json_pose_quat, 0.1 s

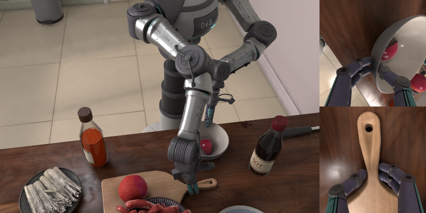R 400 -337 17, 13 13 -98, 86 -51 5, 16, tips 0 -14 95, 8 14 96, -8 13 96. L 296 -157 52, 32 -46 -83, 48 -68 56, 3, tips 0 7 96, 8 -7 97, -8 -7 97. Camera 637 -669 783, -50 45 -74, 67 74 -1
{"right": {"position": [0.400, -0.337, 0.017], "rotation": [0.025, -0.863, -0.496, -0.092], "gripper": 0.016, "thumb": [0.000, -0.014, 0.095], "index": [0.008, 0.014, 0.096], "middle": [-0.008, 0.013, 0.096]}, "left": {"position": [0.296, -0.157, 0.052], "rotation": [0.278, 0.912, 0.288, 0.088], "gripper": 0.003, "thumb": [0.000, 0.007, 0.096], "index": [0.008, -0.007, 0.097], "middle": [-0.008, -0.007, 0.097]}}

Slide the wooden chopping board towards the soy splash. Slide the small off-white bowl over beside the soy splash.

{"right": {"position": [0.401, -0.335, 0.017], "gripper": 0.002, "thumb": [0.000, 0.009, 0.082], "index": [0.008, -0.005, 0.089], "middle": [-0.008, -0.005, 0.088]}, "left": {"position": [0.297, -0.155, 0.053], "rotation": [0.280, 0.912, 0.287, 0.089], "gripper": 0.000, "thumb": [0.000, -0.017, 0.079], "index": [0.008, 0.011, 0.087], "middle": [-0.008, 0.010, 0.087]}}
